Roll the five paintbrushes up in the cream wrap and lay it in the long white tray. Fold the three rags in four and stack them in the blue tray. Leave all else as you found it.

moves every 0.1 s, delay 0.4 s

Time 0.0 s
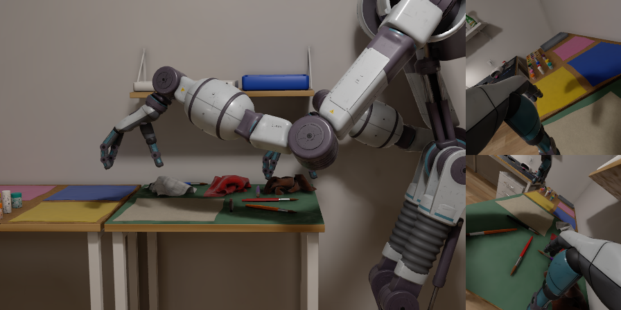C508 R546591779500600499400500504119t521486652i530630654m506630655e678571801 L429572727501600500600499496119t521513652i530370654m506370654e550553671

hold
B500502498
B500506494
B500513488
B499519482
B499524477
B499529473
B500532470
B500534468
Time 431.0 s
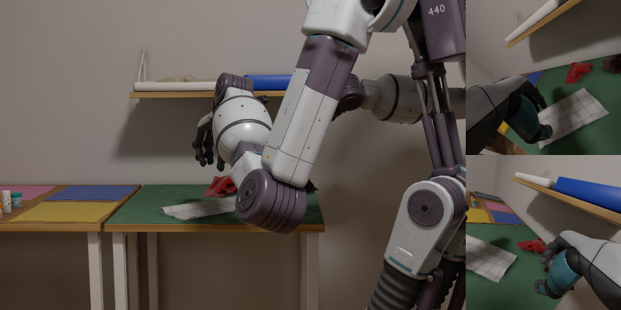C508 R548571757471596506447479582040t521528653i530588655m506588654e690534758 L487572720497599512558512420041t521473653i530411655m506411655e518572588

R511504500498501504500 L513520533496500501500
R507502499498500504500 L513519532496500501500e503499529
L512521531497500501500e490493524
R501501501500500501500 L511523531497500501500e485492522
L509525528497500500500e481490522
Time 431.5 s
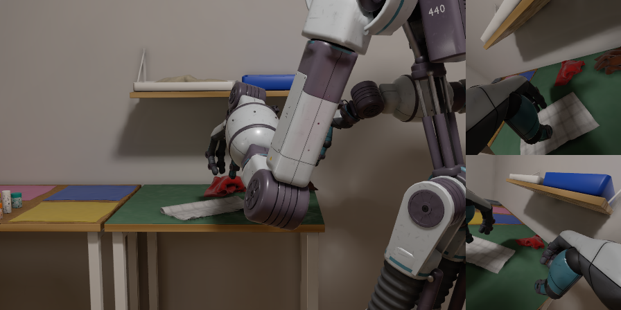C508 R558574756464593503449478583040t521528653i530588655m506588654e704523757 L495581738495600505558506419042t521473653i530411655m506411655e522575607

R500500500 L509523526497500500500e476487520
L506518520498500500500e477487516
L504514514498500500500e489493512
L502508506e498498506
L501502502
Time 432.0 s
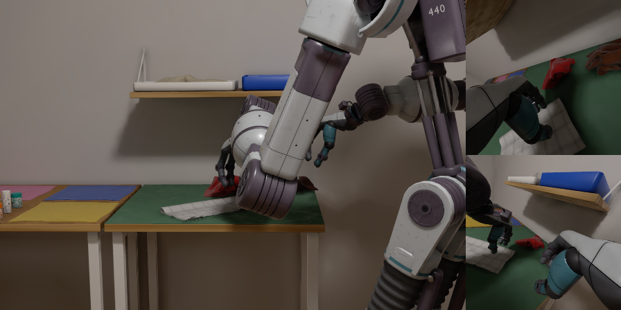C508 R559574756461592502450477583040t521528653i530588655m506588654e707520756 L502593754494600497558501419042t521473653i530411655m506411655e517572622

hold
hold
L500503500
L500506500
L500508500
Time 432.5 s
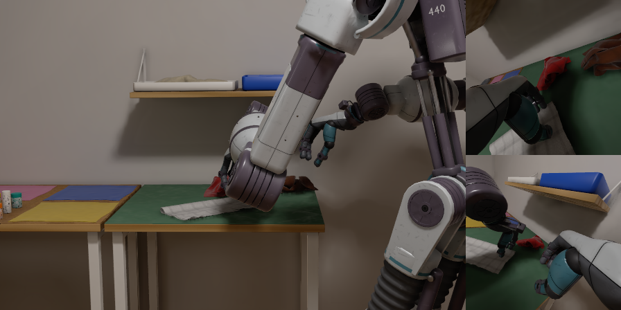C508 R559574756461592502450477583040t521528653i530588655m506588654e707520756 L504598759493600495558500419042t521473653i530411655m506411655e512568628

L500507501
L500508501
L500508500
hold
hold
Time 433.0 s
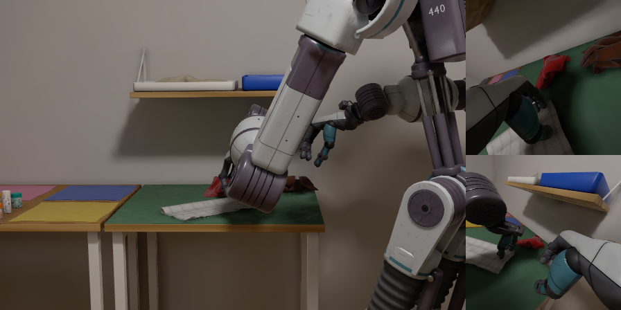C508 R559574756461592502450477583040t521528653i530588655m506588654e707520756 L504601759493600495558500419042t521473653i530411655m506411655e512569627

hold
hold
L500501500
L500502500
L499503500
L499503500
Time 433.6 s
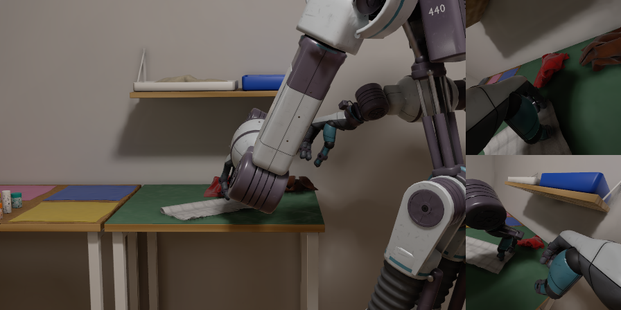C508 R559574756461592502450477583040t521528653i530588655m506588654e707520756 L504604759493600495558500419042t521473653i530411655m506411655e513569627

L500503500
L500503500
L500504500
hold
L500504499
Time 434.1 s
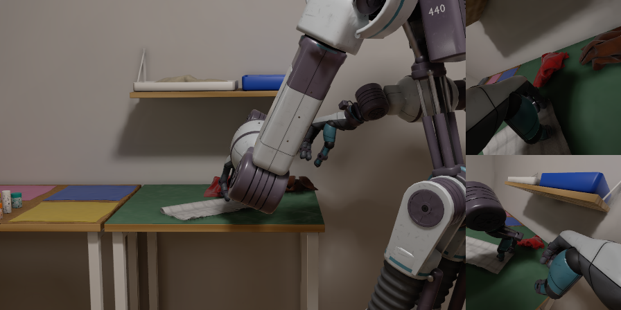C508 R559574756461592502450477583040t521528653i530588655m506588654e707520756 L503605759493600495558500419042t521473653i530411655m506411655e513569627

hold
Lt501500500
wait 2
Lt501497500i500503500m500504500
Lt500496500i500505500m500506500
L500503500
Lt501495500i500505500m500506500
Li500505500m500506500
Lt501496500i500505500m500506500
Lt501495500i500505500m500506500
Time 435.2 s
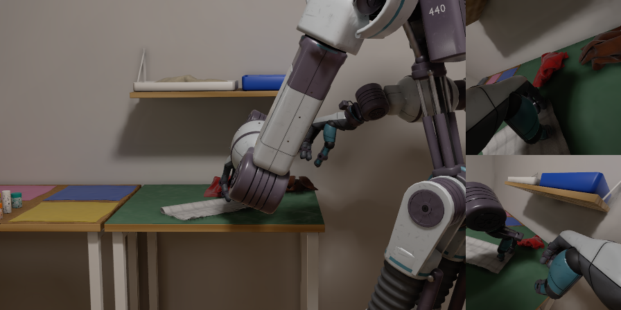C508 R559574756461592502450477583040t521528653i530588655m506588654e707520756 L504605759494600495558500419037t521472653i530414655m506415655e513569627

Li500505500m500506500
Lt501495500i500506500m500506500
Lt500495500i500506500m500506500
Lt500494500i500506500m500506500
Lt500494500i500506500m500506500
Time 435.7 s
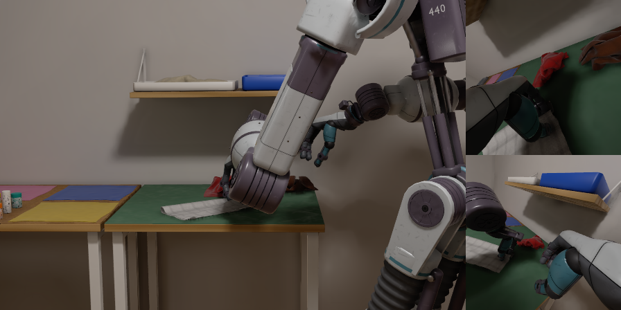C508 R559574756461592502450477583040t521528653i530588655m506588654e707520756 L504605759494600495558500419025t521468653i530420655m506423655e513569627

Lt501494500i500506500m500506500
Lt501494500i500506500m500506500
L499504499t501493499i500507499m500506499
Lt501495499i500507499
Lt501498499i500508499
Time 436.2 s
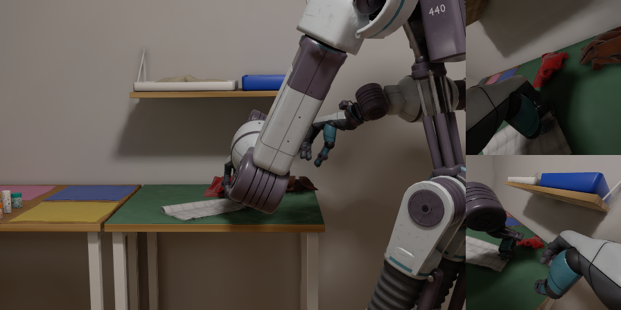C508 R559574756461592502450477583040t521528653i530588655m506588654e707520756 L504605759493600495558500419011t520462654i530429655m506432655e513569627

L500503500t501493498i500505498m500502499
L500503500t502487497i500507497m501504498
Lt502481494i499510495m501506497
Lt502481494
L500504499
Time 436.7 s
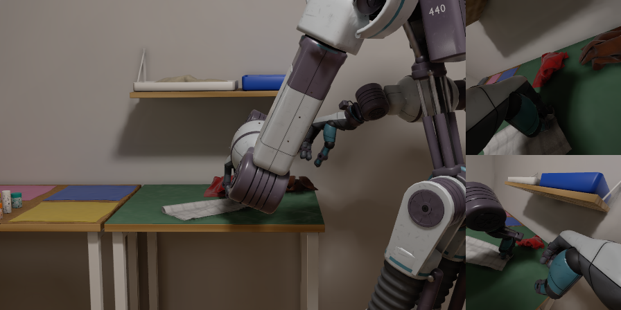C508 R559574756461592502450477583040t521528653i530588655m506588654e707520756 L503605759493600495558500419001t521459653i530436655m506438655e513569627

hold
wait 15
L498499499502500499500
L496494497503500496500
L495488496505500494500
L494483496507500492500
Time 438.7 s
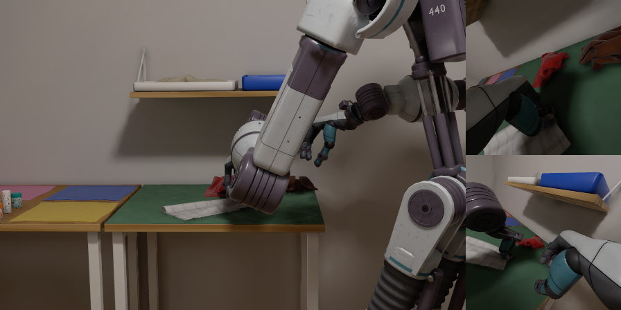C508 R559574756461592502450477583040t521528653i530588655m506588654e707520756 L504605759493600495558500419000t521455653i529436654m506440654e513569627

L494481495507500491500i500512495
L494481495506500491500
L495485497505501493500
L497491498504501495500
L498495498502500497500
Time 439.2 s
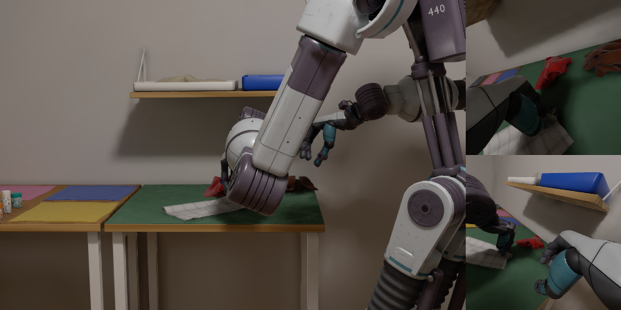C508 R559574756461592502450477583040t521528653i530588655m506588654e707520756 L502600758502600502558501419000t521455653i529435655m506440654e512569622

hold
hold
hold
hold
L498497499501500498500
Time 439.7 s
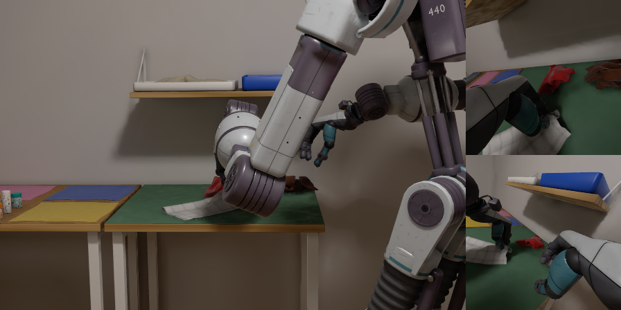C508 R559574756461592502450477583040t521528653i530588655m506588654e707520756 L500593757513599510558501418000t521455653i530435655m506440654e510569618

L496492497503500496500
L493487494505500494500
L491485492505500492500
L489483491506500491500
L488484490507500491500
L487487489507500491500
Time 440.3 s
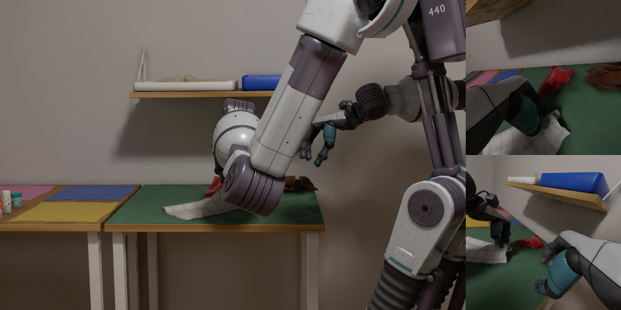C508 R559574756461592502450477583040t521528653i530588655m506588654e707520756 L499591757516598512558500419000t521455653i530435655m506440654e509569617

L486489489507500491500
L485492488507500490500
L484493488507500489500
L482494486508500489500
L482495485508500489500
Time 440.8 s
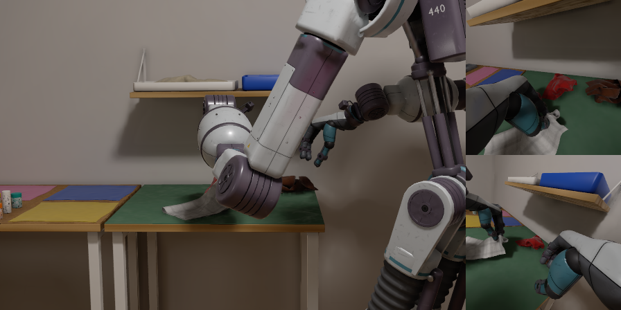C508 R559574756461592502450477583040t521528653i530588655m506588654e707520756 L494583752532592523558500419000t521455653i530435655m506440654e507568609

L482497485508500490500
L482497486508500490500
L482500486507500489500
L482503486507500489500
L483506487508500490500
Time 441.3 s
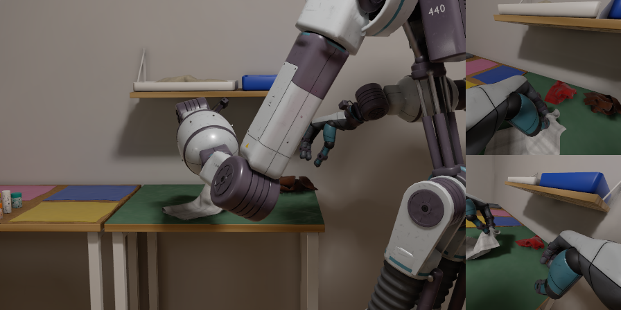C508 R559574756461592502450477583040t521528653i530588655m506588654e707520756 L486578746549580535558500419000t521455653i530435655m506440654e505567599

L483509486507500490500
L483511486507500490500
L484513487507499491500
L485516488507499491500
L485515489507500491500
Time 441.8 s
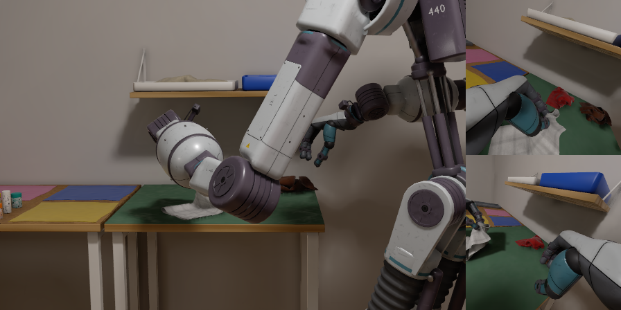C508 R559574756461592502450477583040t521528653i530588655m506588654e707520756 L476578739563563545558500418000t521455653i530435655m506440654e504566591

L487515490506500492500
L488516491505500494500
L489517492504500495500
L490517493503500495500
L493514495503500496500
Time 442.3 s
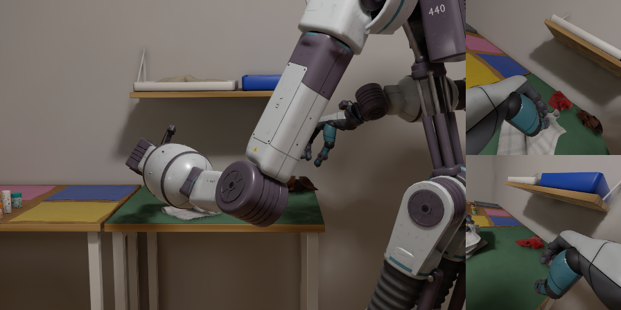C508 R559574756461592502450477583040t521528653i530588655m506588654e707520756 L468584732573544552558500419000t521455653i530435655m506440654e508568589

L495510496502500497500
L498505498
L499502500
L500500500500500500500
L500500500
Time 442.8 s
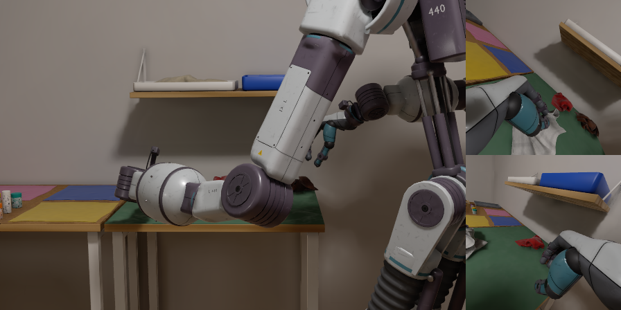C508 R559574756461592502450477583040t521528653i530588655m506588654e707520756 L463592728577532555558500419000t521455653i530435655m506440654e511570593

hold
hold
hold
hold
hold
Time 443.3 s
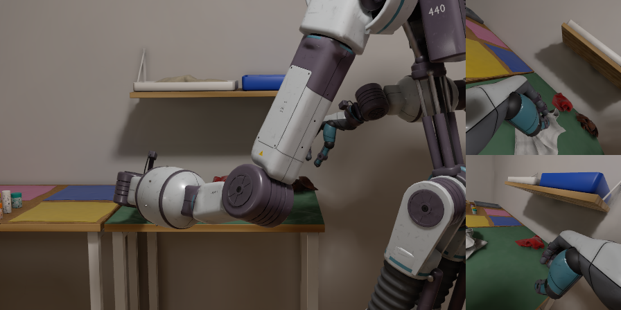C508 R559574756461592502450477583040t521528653i530588655m506588654e707520756 L462593728577531555558500419000t521455653i530435655m506440654e511570593

Re502509491
R499500500e505518481
Re505522476
Re505523474
Re504524472
Re503525470
Re502525468
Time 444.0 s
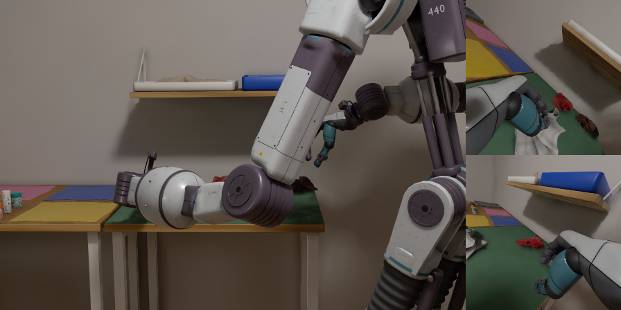C508 R559574756462592502449477583040t521528653i530588655m506588654e708524752 L462594728577531555558500419000t521455653i530435655m506440654e511570593

Re500525467
Re499525466
Re497525465
R500501500e495525464
Re493525463
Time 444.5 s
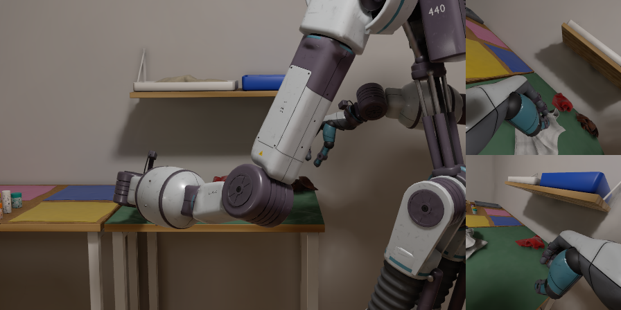C508 R559574756461592502449477583040t521528653i530588655m506588654e710537737 L462593728577531555558500419000t521455653i530435655m506440654e511570593

Re491524462
Re489523462
Re487522462
Re485521461
R501500500e484519463
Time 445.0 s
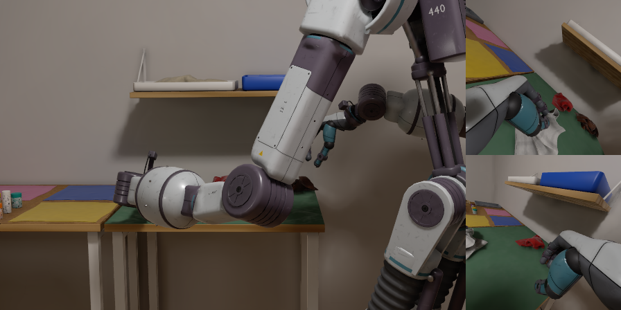C508 R559574756461592502449477583040t521528653i530588655m506588654e707550718 L462593728577531555558500419000t521455653i530435655m506440654e511570593

Re489512476
hold
hold
R500500500
hold
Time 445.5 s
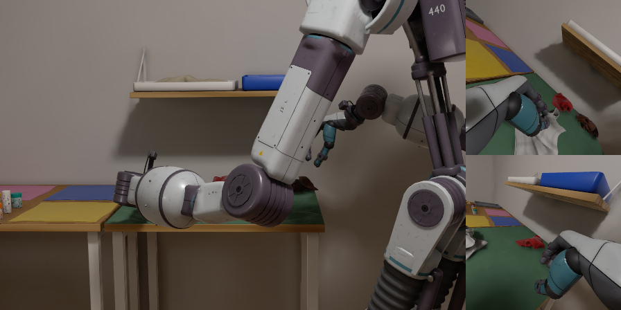C508 R559574756461592502449477583040t521528653i530588655m506588654e700561698 L462593728577531555558500419000t521455653i530435655m506440654e511570594

hold
R496502498500497499500
R491504497501494497500t500496500i500504500m500503500
R486507497501490496500t500493500i500507500m500507500
R482509495501487496500t500490500i500510500m500510500
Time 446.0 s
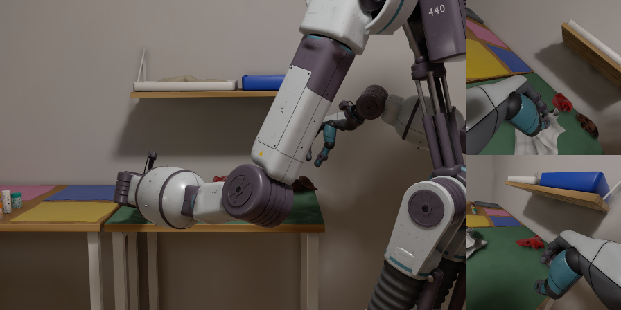C508 R559574756461592502450477583040t521528653i530588655m506588654e699562696 L462593728577531555558500419000t521455653i530435655m506440654e511570593

R480509494502486495500t501489500i500511500m500511500
R479510493502485495500t501488500i500511500m500511500
R479510493501485495500t500488500i500511500m500511500
R479510493501485495500t500488500i500511500m500511500
R480509493502485495500t500488500i500511500m500512500
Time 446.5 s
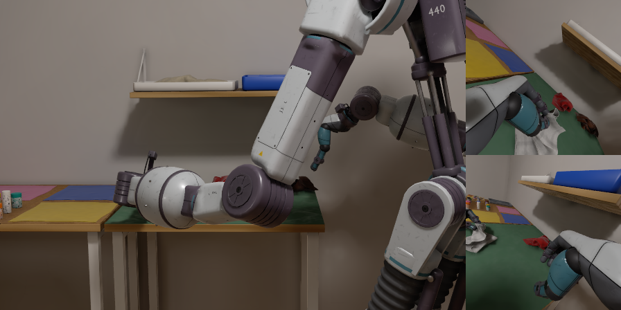C508 R554577754466594499437478575052t521522653i530594655m506595654e697561707 L462593728577531555558500419000t521455653i530435655m506440654e511570593

R481509494502486495500t500490500i500510500m500510500
R485507495501489496500
R489505496500492498500
hold
R499500500
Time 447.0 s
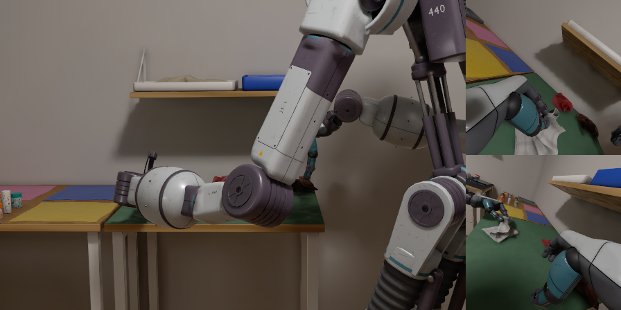C508 R543583750477597495417483554087t521504653i530612655m506612655e689559726 L462593728577531555558500419000t521455653i530435655m506440654e511570593

R500499500500500500500
R500500500
hold
R498501500500497499500
R495500500501494499500
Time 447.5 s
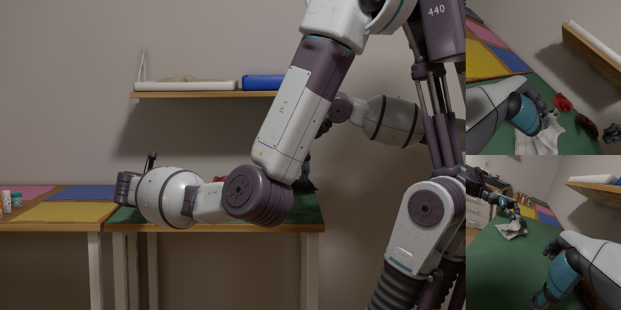C508 R538585748482598493411486543100t521498653i530618655m505618655e684558733 L462593728577531555558500419000t521455653i530435655m506440654e511570593

R492501500501492498500
R489502499502489497500
R487503498502487497500
R487504498502487497500
R486505497502487496500
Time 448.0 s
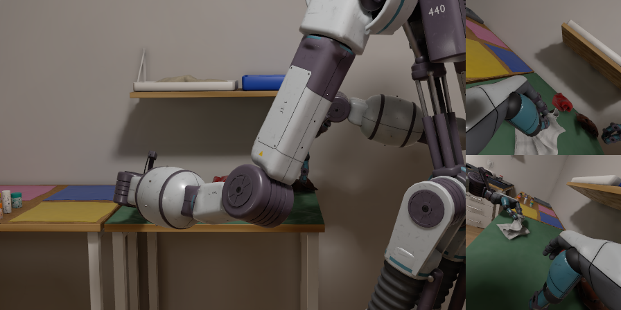C508 R537585748483598493409487539100t521498653i530618655m505618655e683557736 L462593728577531555558500419000t521455653i530435655m506440654e511570593

R485505496502486496500
R485506495502486497500
R485507494502487497500
R484508494502487496500
R483508494502487496500
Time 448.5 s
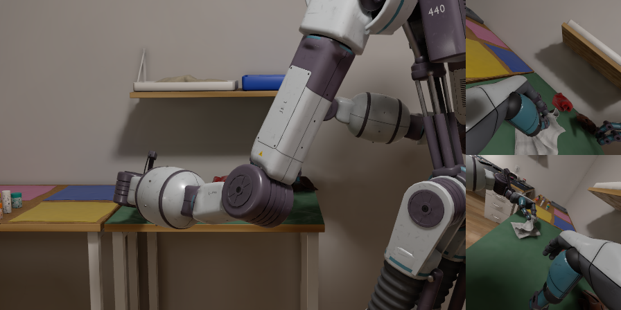C508 R531587748491599495402492516100t521498653i530618655m505618655e674554747 L462593728577531555558500419000t521455653i530435655m506440654e511570593

R482508493502486497500
R483508492502487497500
R482509492502490497500
R482510491501492498500
R482511488
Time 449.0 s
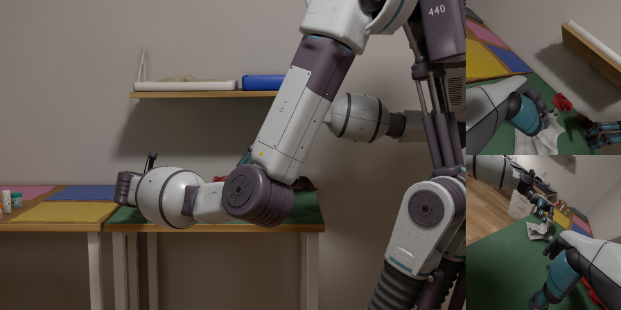C508 R522591745499600498400499490100t521498653i530618655m505618655e661552754 L462593728577531555558500419000t521455653i530435655m506440654e511570593

R482511487
R486510488
R490507491
R495504496
hold
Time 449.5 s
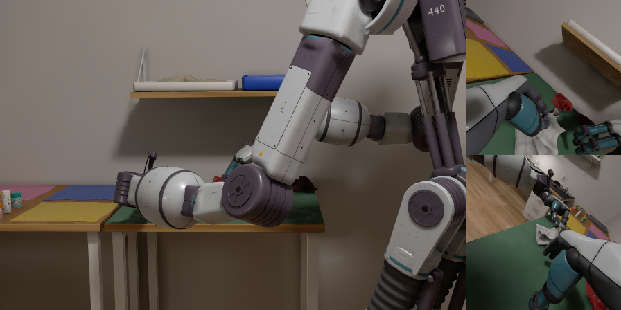C508 R513597740504600501404504473100t521498653i530618655m505618655e647554756 L462593728577531555558500419000t521455653i530435655m506440654e511570593

R500500500
hold
hold
R498500499
R495499497
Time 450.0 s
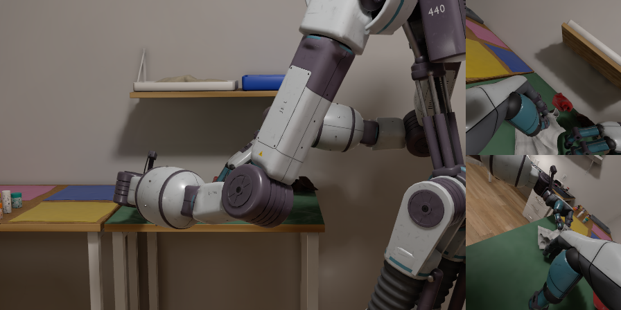C508 R508600736504600501404504473100t521498653i530618655m505618655e642556753 L462593728577531555558500419000t521455653i530435655m506440654e511570593

R491499495
R488499494
R487499492
R488499492
R488499491
R488498491
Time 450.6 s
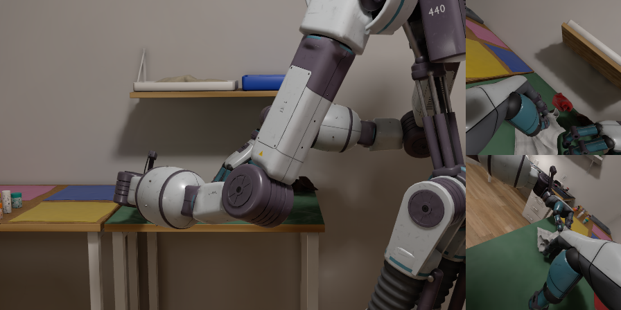C508 R505600735503600501404504473100t521498653i530618655m505618655e640557753 L462593728577531555558500419000t521455653i530435655m506440654e511570593

R488498491
R488499490
R488500490
R489500490
R489499489
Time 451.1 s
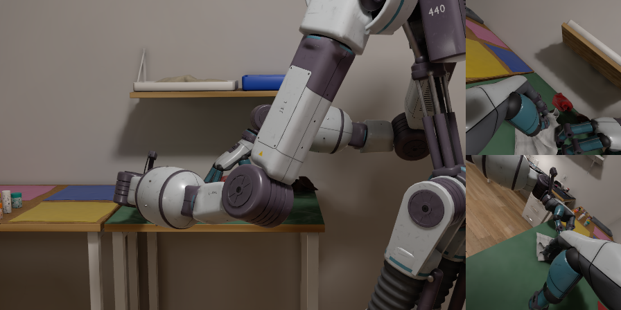C508 R498599730504600501404504473100t521498653i530618655m505618655e633558751 L462593728577531555558500419000t521455653i530435655m506440654e511570593

R489500489
R490500489
R491500490
R493500492
R495500494
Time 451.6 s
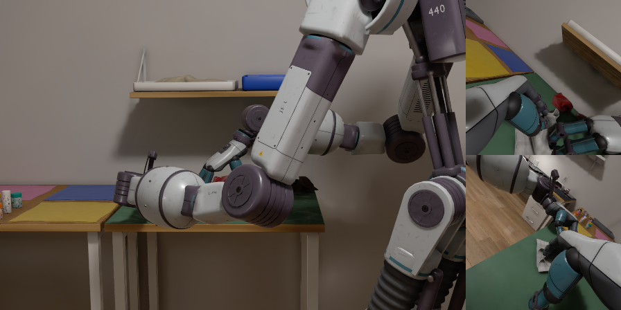C508 R492599725504600501404504473100t521498653i530618655m505618655e626560748 L462593728577531555558500419000t521455653i530435655m506440654e511570593

hold
hold
R500500500
hold
R500498500t500502500m500498500
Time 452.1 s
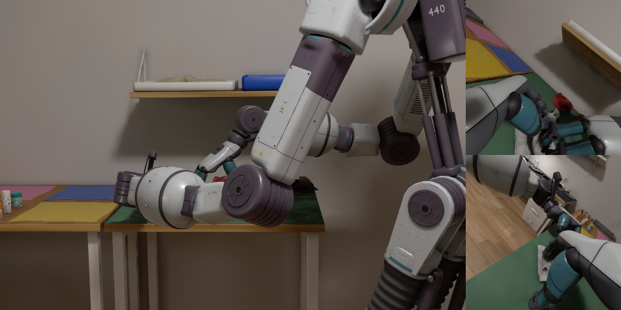C508 R488599720504600501404504473100t521498653i530618655m505618655e621561745 L462593728577531555558500419000t521455653i530435655m506440654e511570593

R501490500t500505500i500497500m500495500
R502482499t500508500i500493500m500492500
R506477499t500510500i500490500m500490500
R510476500500501500500t500511500i500490500m500489500
R518484503500504501500t500511500i500490500m500488500
R526493505500508501500t500510500i500490500m500488500
R535499509500511501500t500510500i500490500m500489500
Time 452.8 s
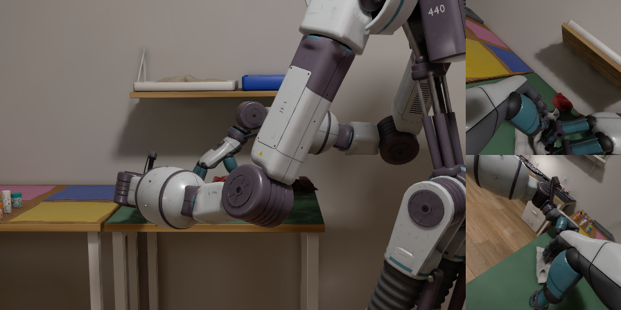C508 R488595720503600501404503473092t521502653i530615655m506614655e621560746 L462593728577531555558500419000t521455653i530435655m506440654e511570593

R540499513500511501500t500509500i500489500m500489500
R541500515500511501500t500509500i500489500m500495500
R539500516499510501500t500509500i500494500m500495500
R535501516497510502500t500502500i500494500m500496500
R531501516495510504500t500503500
